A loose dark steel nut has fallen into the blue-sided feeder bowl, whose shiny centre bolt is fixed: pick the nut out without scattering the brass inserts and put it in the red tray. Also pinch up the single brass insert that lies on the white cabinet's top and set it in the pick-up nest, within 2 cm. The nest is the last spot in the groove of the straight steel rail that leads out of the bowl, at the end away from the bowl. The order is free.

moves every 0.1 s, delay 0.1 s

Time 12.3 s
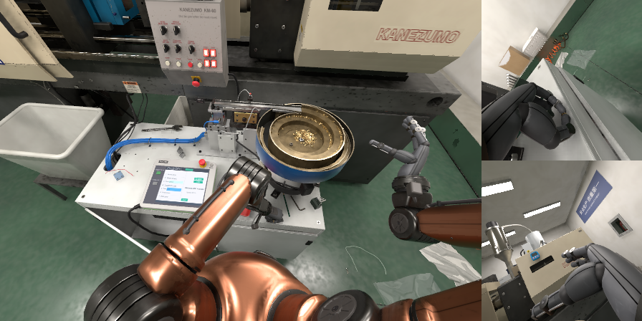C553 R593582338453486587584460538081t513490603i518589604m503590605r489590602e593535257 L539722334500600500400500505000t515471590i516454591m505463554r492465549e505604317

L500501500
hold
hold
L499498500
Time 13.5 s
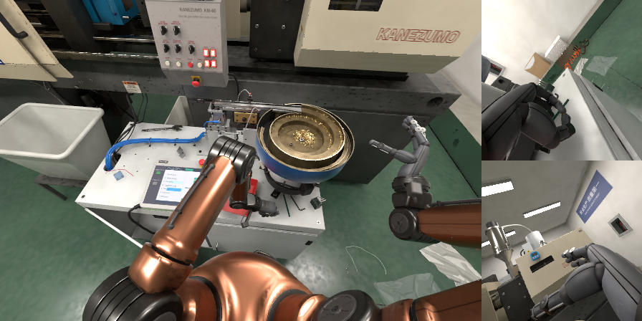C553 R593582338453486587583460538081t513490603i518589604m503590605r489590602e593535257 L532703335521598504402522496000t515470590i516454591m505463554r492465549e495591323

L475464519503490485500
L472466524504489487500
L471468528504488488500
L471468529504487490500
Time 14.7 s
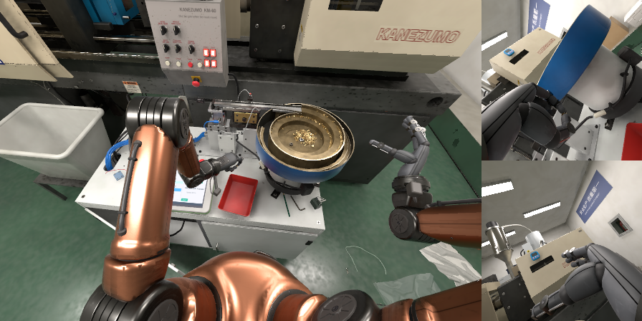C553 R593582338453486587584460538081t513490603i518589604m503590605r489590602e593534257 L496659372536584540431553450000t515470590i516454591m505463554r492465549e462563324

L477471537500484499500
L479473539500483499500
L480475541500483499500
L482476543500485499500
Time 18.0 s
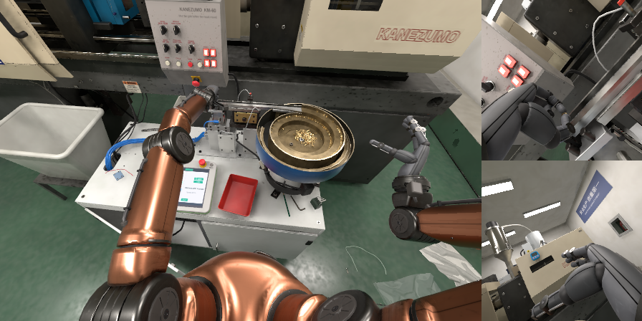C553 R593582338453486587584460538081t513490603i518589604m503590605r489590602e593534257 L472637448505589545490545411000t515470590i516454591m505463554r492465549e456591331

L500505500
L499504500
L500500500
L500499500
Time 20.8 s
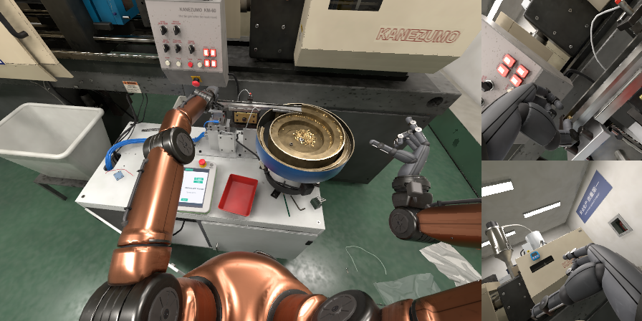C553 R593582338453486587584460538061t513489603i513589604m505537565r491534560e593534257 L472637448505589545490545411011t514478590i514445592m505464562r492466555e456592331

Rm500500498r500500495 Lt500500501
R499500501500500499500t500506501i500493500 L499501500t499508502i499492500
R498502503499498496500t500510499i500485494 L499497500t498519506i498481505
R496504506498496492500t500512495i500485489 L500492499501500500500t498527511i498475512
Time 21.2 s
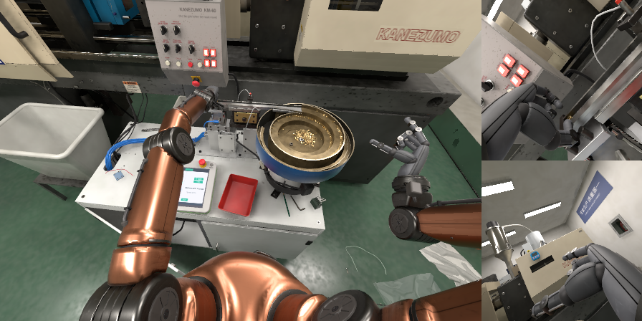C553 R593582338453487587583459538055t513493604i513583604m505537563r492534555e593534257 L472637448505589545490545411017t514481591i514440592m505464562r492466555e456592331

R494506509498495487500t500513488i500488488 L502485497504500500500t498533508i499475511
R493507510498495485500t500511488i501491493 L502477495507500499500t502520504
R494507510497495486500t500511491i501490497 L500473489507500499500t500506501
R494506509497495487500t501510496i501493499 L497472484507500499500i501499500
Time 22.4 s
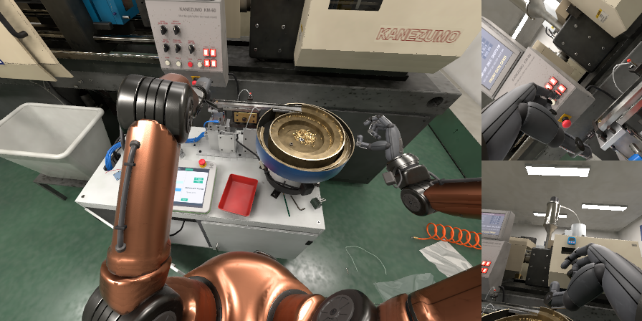C553 R583593352439536571528426561015t514519590i514557591m505537562r491534555e594537263 L470612422507582557491558419061t512511603i513411604m505464562r492466555e469547313

R492508512496493483500i500501500m500500501
R491507512497494483500
R491507512497494484500
R491507512497494484500
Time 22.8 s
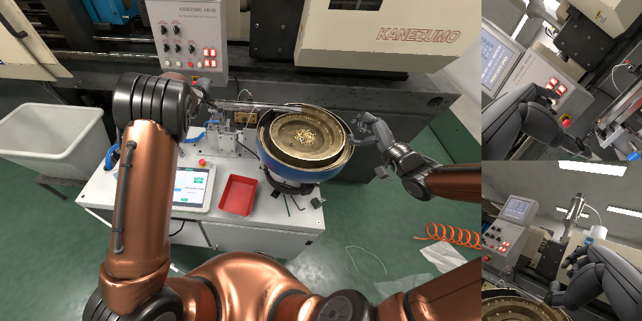C553 R579597357443552564505425566015t514520590i514559591m505537563r491534555e593537264 L470612422507582557491558419061t512511603i513411604m505464562r492466555e469546312

R491508512497494483500
R491508512497494483500
R490507512497493484500
R490508512497493484500
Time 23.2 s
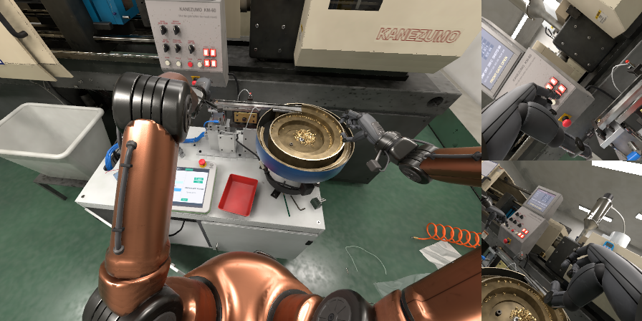C553 R576601362453568556481430569015t514520590i514559591m505537563r491534555e591537267 L470612422507582557491558419061t512511603i513411604m505464562r492466555e469547313

R489510514496494483500
R487513516495495483500
R485518520492496485500
R482525526489499487500
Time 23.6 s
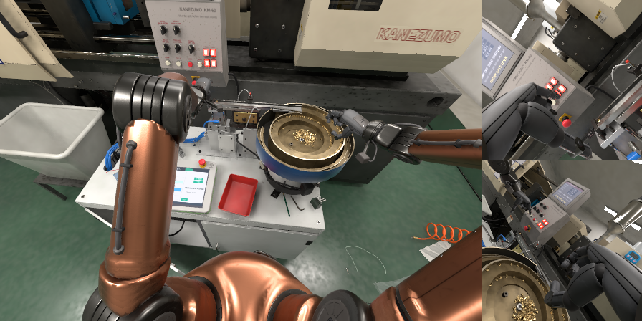C553 R570608370468584545457445571015t514520590i514559591m505537563r491534555e588538274 L470612422507582557491558419061t512511603i513411604m505464562r492466555e469547313

R479530530487501488500
R478533531486502489500
R479534530486503490500
R480535529485503490500
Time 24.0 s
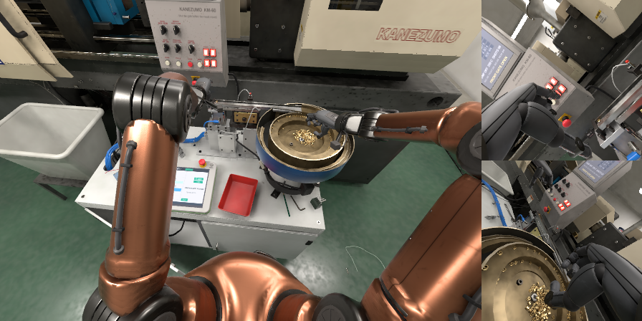C553 R561623383483595526451469582015t514520590i514559591m505537563r491534555e580544290 L470612422507582557491558419061t512511603i513411604m505464562r492466555e469547313

R483535524485502490500
R487535517486502491500
R492532511488502492500
R496525505491501494500
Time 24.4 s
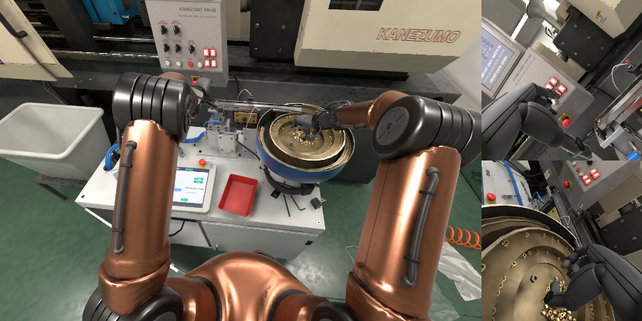C553 R556639390497600505451494587015t514520590i514559591m505537563r491534555e563552305 L470612422507582557491557419061t512511603i513411604m505464562r492466555e469547312

R498516502494500496500
R500507500
hold
hold
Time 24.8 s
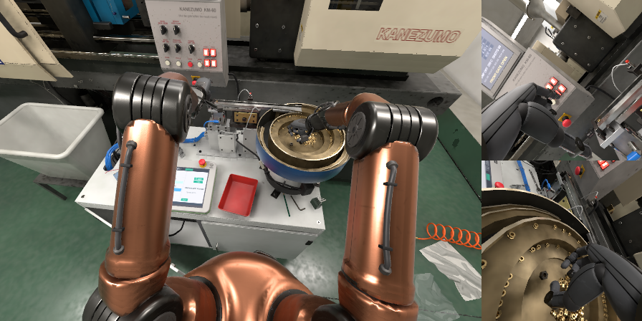C553 R556644391500600500451500587015t514520590i514559591m505537563r491534555e559555308 L470612422507582557491557419061t512511603i513411604m505464562r492466555e469547312

hold
R499501500
R498503500
R498504500501500500500
R498505500
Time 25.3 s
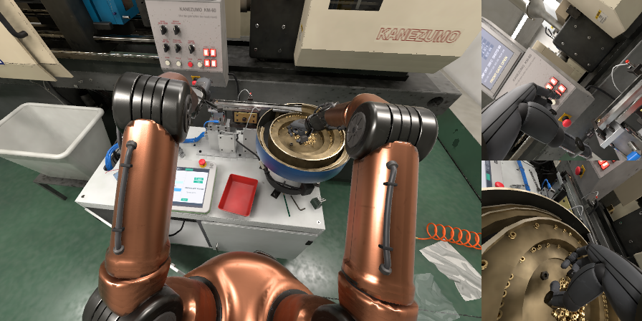C553 R555645391500600500451500587015t514520590i514559591m505537563r491534555e559556308 L470612422507582557491558419061t512511603i513411604m505464562r492466555e469547313

R498505501501500501500
R498505501501500501500
R498504501502500501500
R498504500
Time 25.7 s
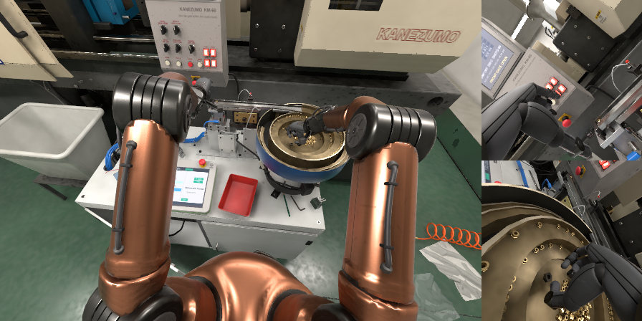C553 R555647391499600501451498587015t514520590i514559591m505537563r491534555e560557309 L470612422507582557491557419061t512511603i513411604m505464562r492466555e469547313

R499504500
R499505500
R500505500
R500505499
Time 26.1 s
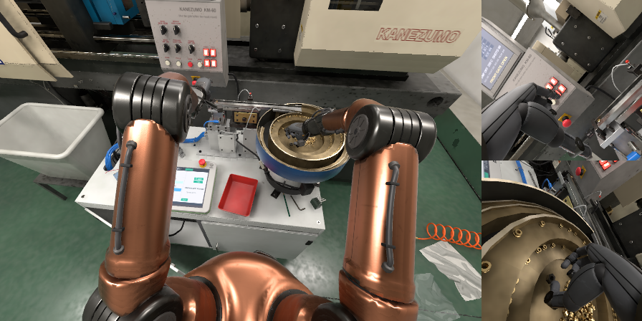C553 R554649392498600503451497587015t514520590i514559591m505537563r491534555e561558310 L470612422507582557491557419061t512511603i513411604m505464562r492466555e469547313

R500505499
R500505499
R500504500
R499504500
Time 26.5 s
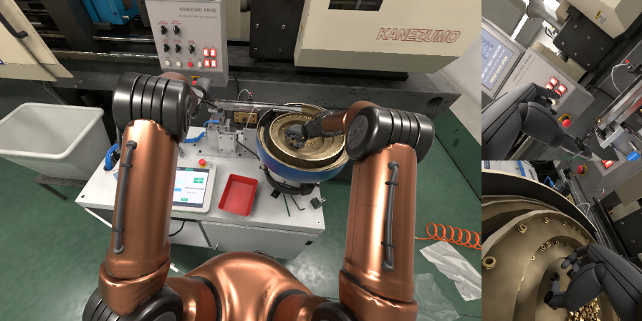C553 R554651392499600503451497587015t514520590i514559591m505537563r491534555e562559310 L470612422507582557491558419061t512511603i513411604m505464562r492466555e469547313

R500504500
R500504499
R500503499
R500500500
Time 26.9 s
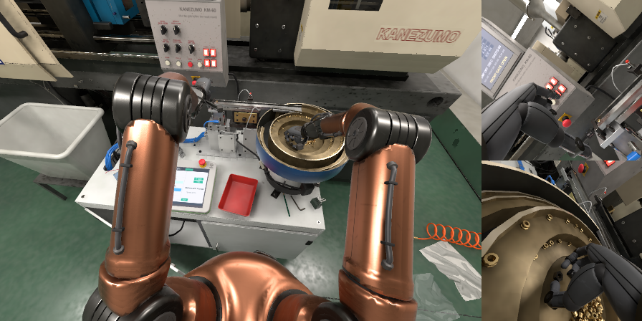C553 R554653392498600503451497587015t514520590i514559591m505537563r491534555e562561311 L470612422507582557491558419061t512511603i513411604m505464562r492466555e469547313

R500499500i500500501
hold
hold
hold
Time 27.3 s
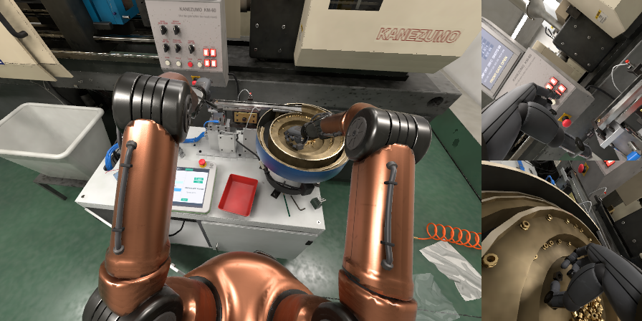C553 R554653392499600503451497587015t514520590i514558592m505537563r491534555e562560311 L470612422507582557491558419061t512511603i513411604m505464562r492466555e469547313

hold
Rt500503500i500496500
Rt501505500i501495500
Ri501495500
Ri500495500
Rt500502500i500495500
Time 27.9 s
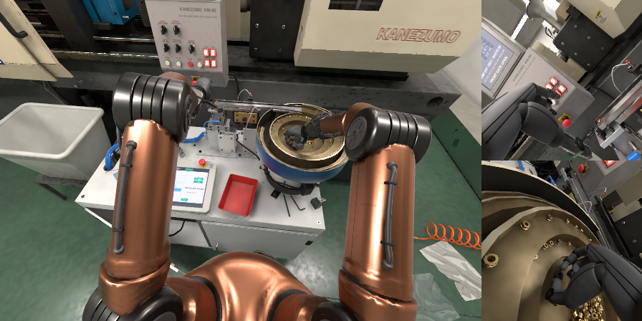C553 R554653392498600503451497587009t515524590i515554592m505537563r491534555e562560311 L470612422507582557491558419061t512511603i513411604m505464562r492466555e469547313

Rt500502500i500495500
Rt500502500i501495500
R501501500t500499500i500499500
Rt500501499i500498499m500500498r500500499
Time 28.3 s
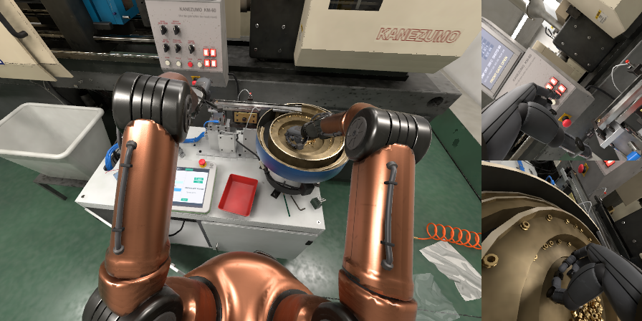C553 R554653392498600503451497587005t515525591i515549592m505537563r491534555e562560311 L470612422507582557491558419061t512511603i513411604m505464562r492466555e469547313

Rt500503498i500497498m500500497r500500497
Rt501505498i501496498
R500501499m500500497
Rt500504499r500500498
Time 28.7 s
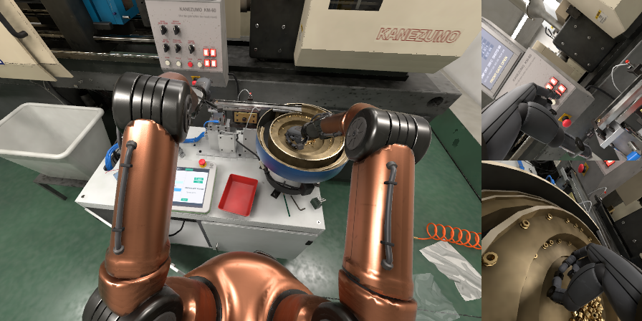C553 R554653392499600503451497587004t515526590i515549591m505537560r491534553e562561311 L470612422507582557491558419061t512511603i513411604m505464562r492466555e469547313

Rm500500497r500500498
R500501500r500500498
hold
Rt500503499m500500498r500501498
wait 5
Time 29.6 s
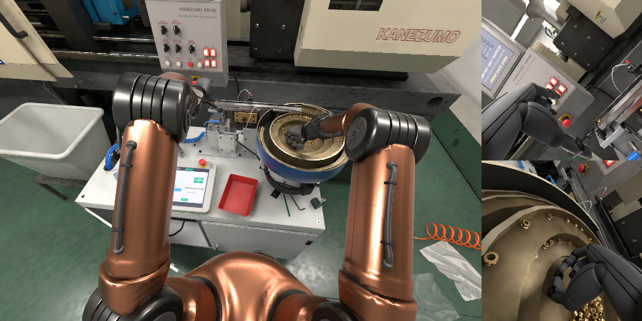C553 R554653392498600503451497587004t515526590i516549591m505537555r491535549e562561311 L470612422507582557491558419061t512511603i513411604m505464562r492466555e469547313

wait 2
R500498500
R499495499501500500500
R498488499502500501500
R498480498504500503500
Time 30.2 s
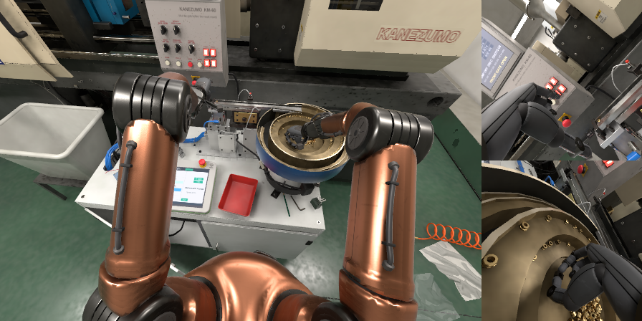C553 R554652391498600504451496587004t515526590i516549591m505537555r491535549e562560310 L470612422507582557491557419061t512511603i513411604m505464562r492466555e469547312

R497471496508498505500
R496464495512497507500
R492462491514496509500
R485464488514495510500
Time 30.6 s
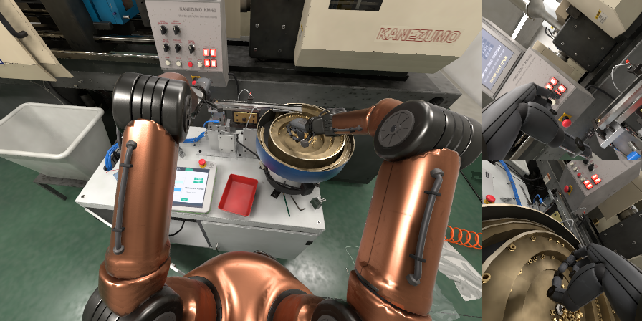C553 R552638390490598518449480584004t515526590i516549591m505537555r491535549e570553304 L470612422507582557491558419061t512511603i513411604m505464562r492466555e469547313

R475473483513495510500
R467482478513494509500
R461489474511493508500
R457493473510493507500
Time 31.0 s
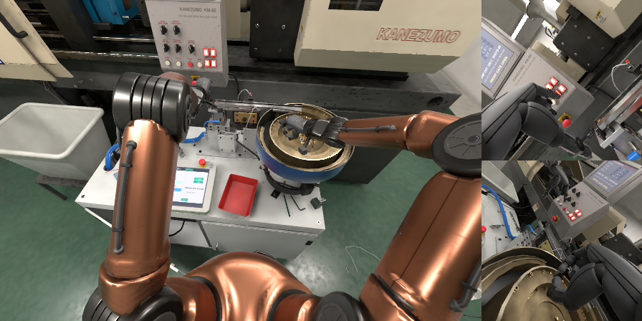C553 R540627383475590535447457573004t515526590i516549591m505537555r491535549e585551293 L470612422507582557491557419061t512511603i513411604m505464562r492466555e468547313

R454495472508493505500
R454496472505493504500
R455500473503492503500
R457507474501491501500
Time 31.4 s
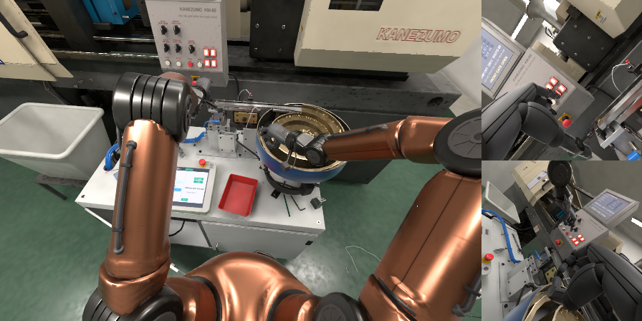C553 R517625370464584540443446562004t515526590i516549591m505537555r491535549e581547293 L470612422507582557491558419061t512511603i513411604m505464562r492466555e469547313

R463522477500491500500
R471536482500491500500
R479546487500491500500
R486550491499492499500
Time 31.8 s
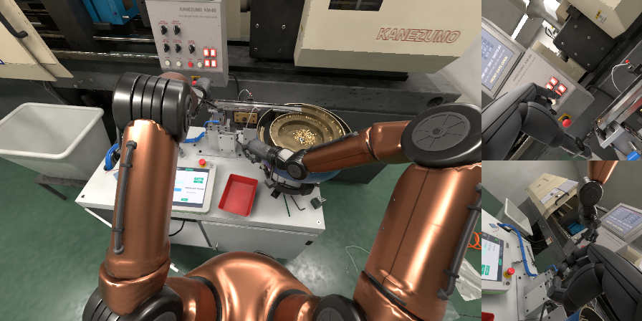C553 R504639361459584535435446553004t515526590i516549591m505537555r491535549e577556302 L470612422507582557491558419061t512511603i513411604m505464562r492466555e469547313

R488551492498492498500
R488551493497492496500
R489551494495493493500
R491551495494493491500
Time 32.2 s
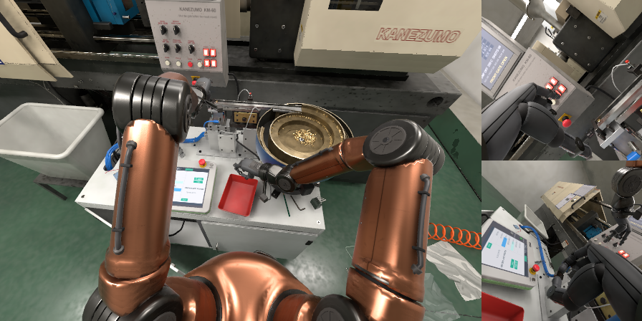C553 R499659359459587528428451548004t515526590i516549591m505537555r491535549e575569310 L470612422507582557491557419061t512511603i513411604m505464562r492466555e469547313

R494552497494494489500
R496552499493494487500
R498551500492495485500t501504499i500496499m500501499r500501499
R499550501492495484500
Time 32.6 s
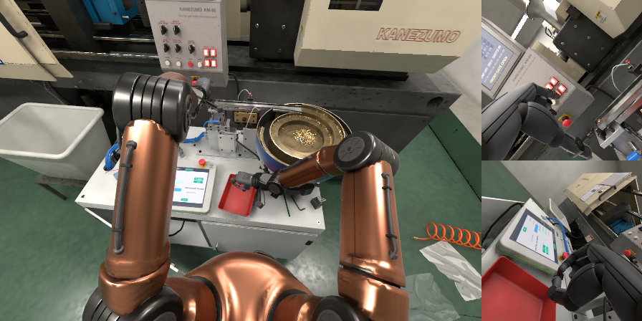C553 R497686357476596513415473545004t515526590i515549592m505537555r491535548e565586318 L470612422507582557491557419061t512511603i513411604m505464562r492466555e469547313

R499547502493496485500
R498543502494497485500e473526507
R499534501495498488500e469516506
R499525501497499492500e471510504
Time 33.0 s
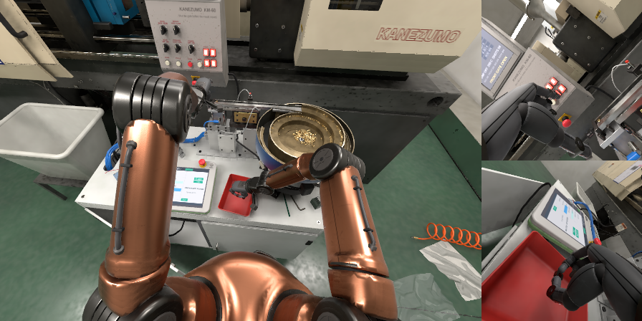C553 R497703357494600503410493542004t516526590i515549592m505538554r491536548e558596320 L470612422507582557491557419061t512511603i513411604m505464562r492466555e468547312

R500513501498499495500e482505502
R500504501e493501501
Re498499500
hold
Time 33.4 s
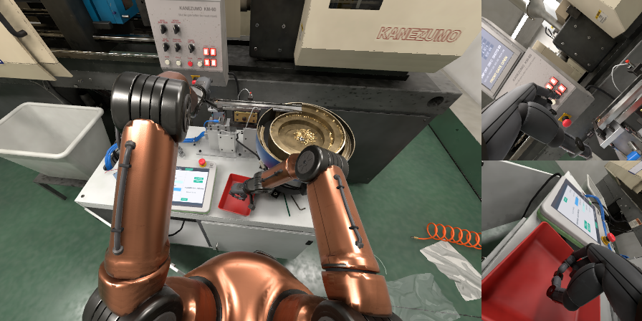C553 R497708358500600500409500541004t516526590i515549592m505538554r491536548e550598321 L470611422507582557491557419061t512511603i513411604m505464562r492466555e468546312

R500500499
R500502499
R500504499
R500505499
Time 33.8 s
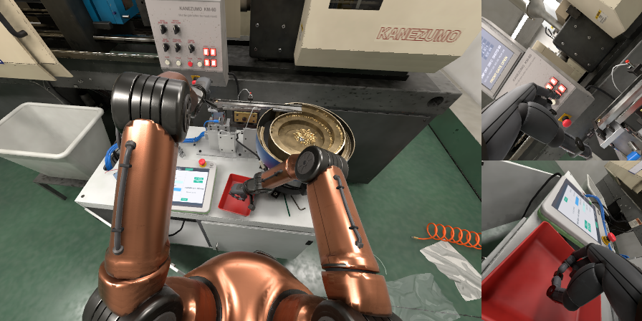C553 R497709358500600500409500541004t516526590i515549592m505538554r491536548e550598321 L470611422507582557491558419061t512511603i513411604m505464562r492466555e468546312

R500505499
R500505499
R500505499
R500505499
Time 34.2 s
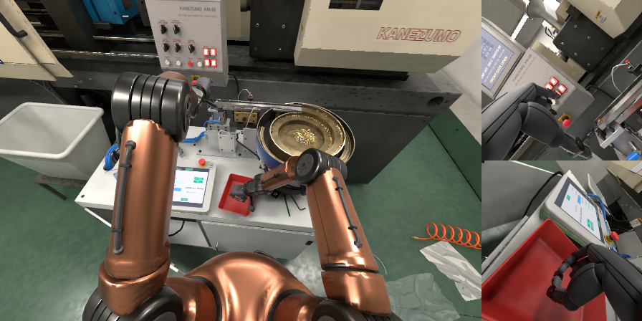C553 R497711357500600500409500541004t516526590i515549592m505538554r491536548e550601321 L470611422507582557491557419061t512511603i513411604m505464562r492466555e468546312

R500505499
R500505500t500504499i501495497
R500504500
R500504500
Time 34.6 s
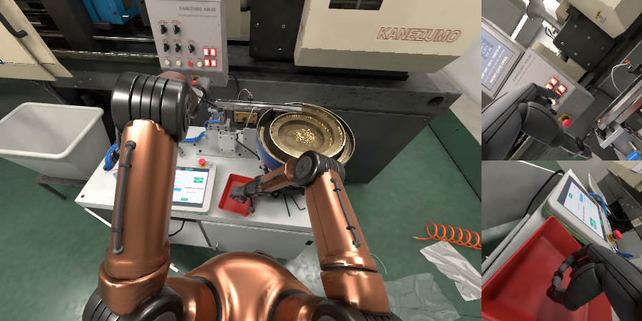C553 R497713357500600500409500541004t516526590i515548592m505538554r491536548e550603321 L470611422507582557491557419061t512511603i513411604m505464562r492466555e468546312

R500505500
R500506499
R500505499
R500504500
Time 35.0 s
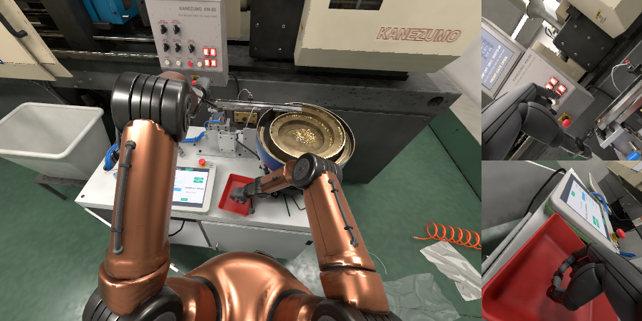C553 R497716357500600500409500541004t516526590i515548592m505538554r491536548e549605321 L470611422507582557491557419061t512511603i513411604m505464562r492466555e468546312

R500505500
R500505500
R500505500
R500505500
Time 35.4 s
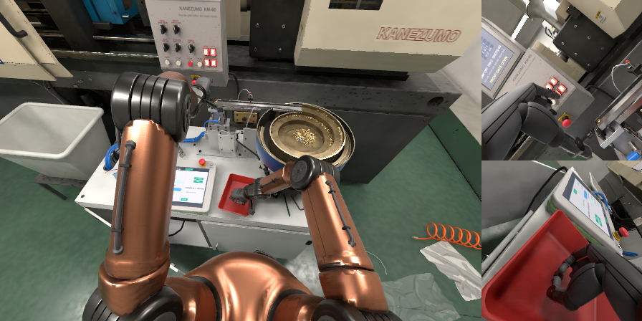C553 R497718357500600500409500541004t516526590i515548592m505538554r491536548e548607321 L470611422507582557491558419061t512511603i513411604m505464562r492466555e468546312

R500505500
R500504500
R500504500
R500499499
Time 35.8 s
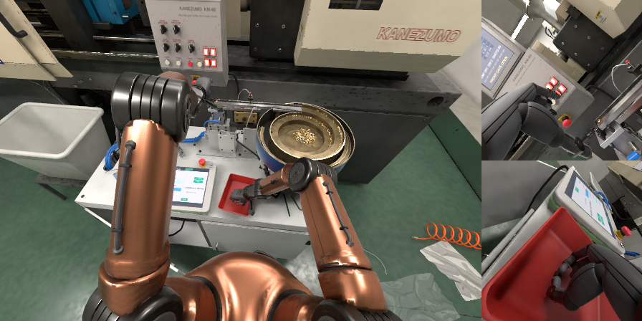C553 R497720357500600500409500541004t516526590i515548591m505538554r491536548e547609321 L470611422507582557491558419061t512511603i513411604m505464562r492466555e468546312

hold
R500500500
hold
hold
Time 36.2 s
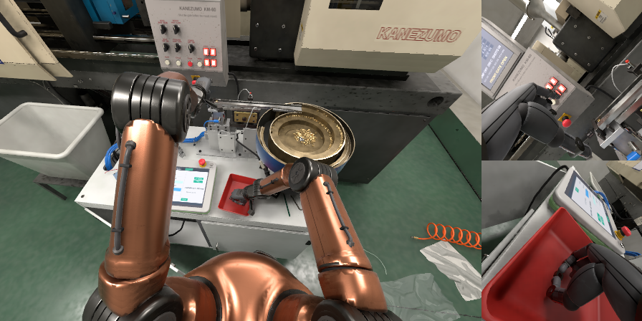C553 R497720357500600500409500541004t516526591i515548591m505538554r491536548e547608321 L470611422507582557491557419061t512511603i513411604m505464562r492466555e468546312

hold
Rt499502499i500497499
Rt500501500i500499500
R500499500t500498500i500502500
Rt500496500i499504500
